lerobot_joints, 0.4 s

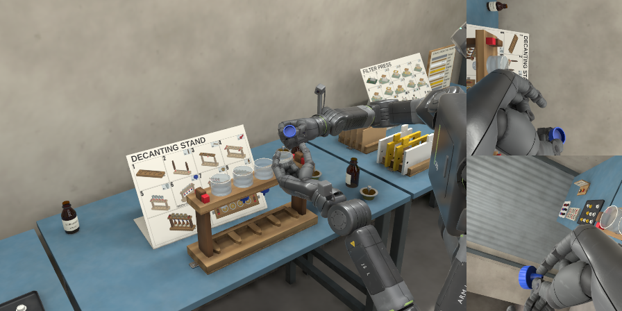R joints 45 57 -49 125 58 -9 118, 438 -63 398, -2 97 23, 99 6 -16, 0, tips 15 38 123, 16 56 125, 7 45 63, -10 42 56, -22 42 51. L joints 19 30 -25 133 31 -30 139, 428 42 397, 20 -85 49, -93 -1 37, 30, tips 15 -16 124, 15 -78 126, 7 -44 74, -10 -40 66, -22 -39 59. Torso joints 338. Base. Camera 339 1061 910, 20 -87 -45, -98 -20 -4
{"right_j1.pos": 45.3, "right_j2.pos": 57.2, "right_j3.pos": -48.6, "right_j4.pos": 124.5, "right_j5.pos": 58.3, "right_j6.pos": -8.6, "right_j7.pos": 118.1, "right_grip.pos": 0, "right_thumb_x.pos": 15.4, "right_thumb_y.pos": 37.9, "right_thumb_z.pos": 123.4, "right_index_x.pos": 16.2, "right_index_y.pos": 55.6, "right_index_z.pos": 125.0, "right_middle_x.pos": 6.6, "right_middle_y.pos": 44.9, "right_middle_z.pos": 62.8, "right_ring_x.pos": -9.9, "right_ring_y.pos": 42.0, "right_ring_z.pos": 56.0, "right_little_x.pos": -21.9, "right_little_y.pos": 41.9, "right_little_z.pos": 50.6, "left_j1.pos": 19.0, "left_j2.pos": 30.3, "left_j3.pos": -24.7, "left_j4.pos": 133.1, "left_j5.pos": 30.7, "left_j6.pos": -29.7, "left_j7.pos": 139.2, "left_grip.pos": 32, "left_thumb_x.pos": 15.1, "left_thumb_y.pos": -15.5, "left_thumb_z.pos": 124.4, "left_index_x.pos": 14.8, "left_index_y.pos": -78.2, "left_index_z.pos": 125.7, "left_middle_x.pos": 6.6, "left_middle_y.pos": -43.8, "left_middle_z.pos": 73.9, "left_ring_x.pos": -9.7, "left_ring_y.pos": -40.3, "left_ring_z.pos": 66.2, "left_little_x.pos": -21.5, "left_little_y.pos": -38.7, "left_little_z.pos": 59.5, "t1.pos": 338.2, "forward.pos": 0.0, "left.pos": 0.0, "turn_left.pos": 0.0}

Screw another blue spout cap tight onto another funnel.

{"right_j1.pos": 24.7, "right_j2.pos": 30.8, "right_j3.pos": -28.9, "right_j4.pos": 130.2, "right_j5.pos": 34.9, "right_j6.pos": -29.9, "right_j7.pos": 132.1, "right_grip.pos": 0, "right_thumb_x.pos": 16.2, "right_thumb_y.pos": 47.0, "right_thumb_z.pos": 120.3, "right_index_x.pos": 18.0, "right_index_y.pos": 46.7, "right_index_z.pos": 121.4, "right_middle_x.pos": 6.5, "right_middle_y.pos": 44.9, "right_middle_z.pos": 62.9, "right_ring_x.pos": -10.4, "right_ring_y.pos": 41.5, "right_ring_z.pos": 56.7, "right_little_x.pos": -21.3, "right_little_y.pos": 41.5, "right_little_z.pos": 50.8, "left_j1.pos": 18.9, "left_j2.pos": 30.3, "left_j3.pos": -24.7, "left_j4.pos": 133.1, "left_j5.pos": 30.6, "left_j6.pos": -29.5, "left_j7.pos": 139.1, "left_grip.pos": 32, "left_thumb_x.pos": 15.2, "left_thumb_y.pos": -15.3, "left_thumb_z.pos": 124.4, "left_index_x.pos": 15.6, "left_index_y.pos": -78.6, "left_index_z.pos": 125.7, "left_middle_x.pos": 6.6, "left_middle_y.pos": -43.8, "left_middle_z.pos": 74.0, "left_ring_x.pos": -9.8, "left_ring_y.pos": -40.3, "left_ring_z.pos": 66.0, "left_little_x.pos": -21.1, "left_little_y.pos": -39.2, "left_little_z.pos": 59.1, "t1.pos": 339.3, "forward.pos": 0.0, "left.pos": 0.0, "turn_left.pos": 0.0}
